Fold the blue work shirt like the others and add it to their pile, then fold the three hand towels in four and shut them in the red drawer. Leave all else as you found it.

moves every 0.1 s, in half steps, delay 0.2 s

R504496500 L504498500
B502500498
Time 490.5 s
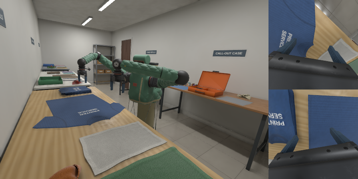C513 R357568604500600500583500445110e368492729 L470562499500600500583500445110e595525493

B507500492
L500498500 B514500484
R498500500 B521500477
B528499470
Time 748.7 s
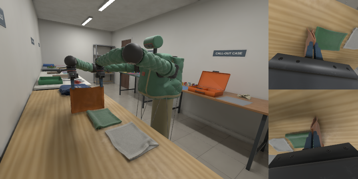C513 R383561493510598485446518582004e385527626 L432561525510598485554482418005e502487435

R476522540492500495500 L476524540492500495500
R474516542492500495500 L474516544492500495500
R474514544492500495500 L474512544492500495500
R476516542493500493500 L476514540492500495500
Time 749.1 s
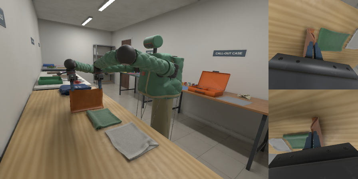C513 R378567500512597480446523581004e385531635 L427568532513597480554477419005e493489443

R478518538491500493500 L478522540492500495500
R478528536490500495500e505524537 L478530538490500495500
R481532532490500495500 L481534534490500495500e455520556
R481534532492500495500 L481534532492500495500
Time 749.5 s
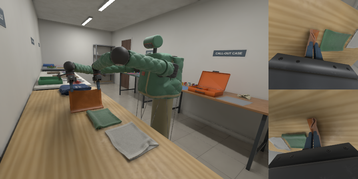C513 R372572510517595474447531579004e385535646 L420573542517595474553469421005e483491454

R481536532493500493500 L481534530492500495500
R481536530491500493500 L481538530492500495500
R481538532490500495500 L483538533490500495500
R481536532490500495500 L483536535490500495500
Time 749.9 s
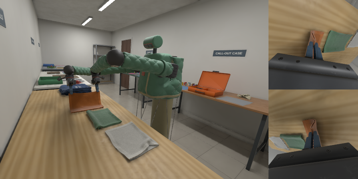C513 R367580517521592468449538577004e387540655 L416581549521592468551462423005e474495465

R481536532492500495500 L481536534492500495500
R481536534492500495500 L479536532492500495500
R481534532492500495500 L481534532492500495500e468530561
R479534532492500495500 L481534534494500497500
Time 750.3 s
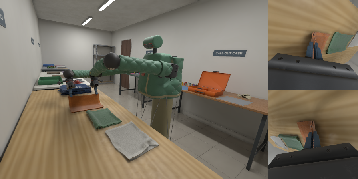C513 R362589524524590463450545574004e389545663 L411589556525589462549455426005e467500476

R481534532492500495500e508520517 L481534532494500497500
R481536534492500495500 L481536534494502497500
R479532534494502495500 L481534534494502497500
R479532534496500498500 L481534534496500498500
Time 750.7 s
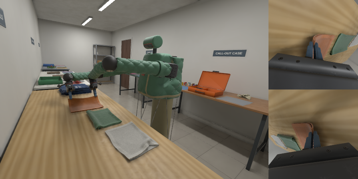C513 R358597531528586458452550572004e392549670 L406597563528586458548450428005e461505488

R481528530 L481530530
R486520523 L486522523498500500500
R493512515 L493512515
R497504508 L497502508
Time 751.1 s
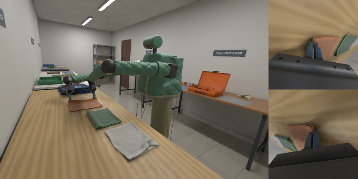C513 R353604538529585456453553571004e394552675 L402605570530585456547447429005e457512498

hold
hold
hold
L502498500
hold
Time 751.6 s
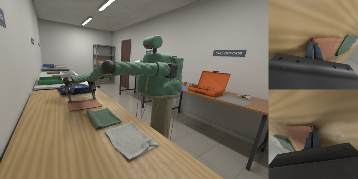C513 R352606540529585456453553571004e394553676 L401606572529584455547446430005e456514501

R502494498
hold
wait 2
R504496500500500500524 L504496500500500500523
hold
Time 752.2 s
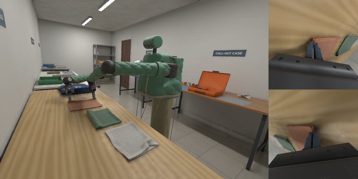C513 R352606539529585456453553571004e394553676 L401606572529584455547447430005e456514501

hold
L502498498
hold
hold
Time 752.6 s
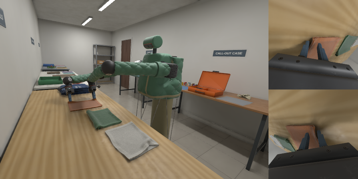C513 R352606540529585456453553571028e394553676 L401606572529584455547446430028e456514501

R500492500 L502492502502500502500
R498488504504500502500 L499486506506500503500e497502508
R495476508509500507500 L497476510509500507500
R493462513515502511500 L496464516515500511500
R493450513521502514500 L499452514521500514500
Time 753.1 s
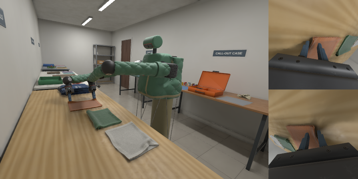C513 R351605540529586457452552571028e394552676 L400605572529585457547448429028e456513501

R497442508525502516500 L501442506525502516500
R506442499527504517500e481460466 L509442491525504514500
R515448495523508512500e483464466 L520450476523508512500e529486432
R523458492519514510504 L534460461519514510503
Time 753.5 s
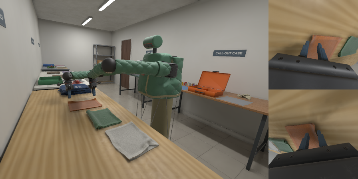C513 R350598542521592467450540577028e392545674 L399598575522592467551460423028e459509492

R531470489516520505500 L547468450515520507500
R538478485512522503506 L556478443512522503506
R540480484510524503500 L558482435510524501500e548498418
R544484484510526503500 L561484431510526501500
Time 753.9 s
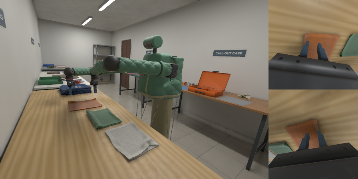C513 R353588541511597480453523586028e390538670 L404589569511597480547477414028e467504475

R544486486510526503500 L561484431508526501500
R542484484508526501505 L561484433508524501505
R540482486508526501500 L561484433508526501500e564506422
R542484486510526501500 L563484432510526501500e572502420
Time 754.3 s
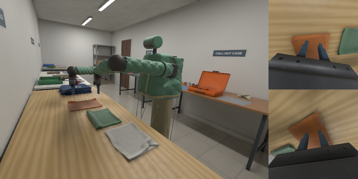C513 R361585538506599486470515594034e389537667 L416585555506599486530485406034e479503456

R544484484510526503500 L563484432510526501500
R546486484510526503505 L563486432508526503505
R544484484510526503500 L561484433508526503500
R548486484508526501500 L561488431508526501500e585508434
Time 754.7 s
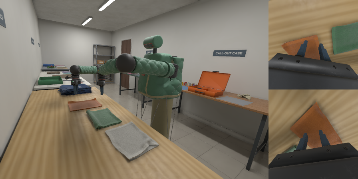C513 R370582534502600493491508599039e387535663 L430582539503600493510493401039e495502438

R554490483506526501500 L559492429508528501500e588506438
R564496484504528500500e495500463 L557496429504528500500
R576504481504530500500e497510466 L555502425502530500500
R584506480502532500503e497514464 L553506425502532498500
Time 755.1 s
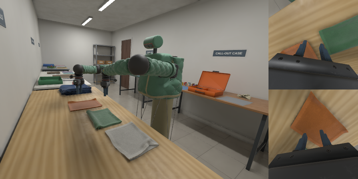C513 R380580531500600498510502599044e386534658 L443580524500600498490498401044e513502424

R590512478500532500500e500524462 L554512423500532498500
R590512478500532500500e500524460 L552514423500532500500
R592512479500532498500 L552512423500532500500
R594514479500534498500 L552512421500532500500
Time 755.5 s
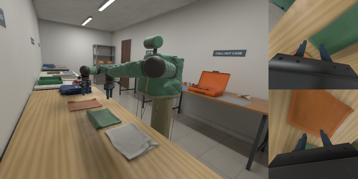C513 R397582527499600500532501595047e386536652 L454582508500600500468500405044e533504413

R592512479500534500500 L552512423498534500500
R588512480500532500500 L549512424498532500500
R590512480500532500500 L549512424500532500500e588508482
R590514480500532500500 L549512424500532500500e594508483
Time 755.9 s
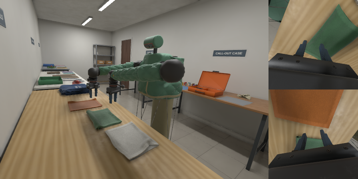C513 R416585522499600500555501584047e386541644 L464585492500600500446500416044e554506406

R588514480500532500500 L549512426500532500500e585510490
R584520482500530498500 L547520430498530500500e581516492
R574526485498528498500 L540524438498528500500
R555542491498522500500 L530540455498522498500
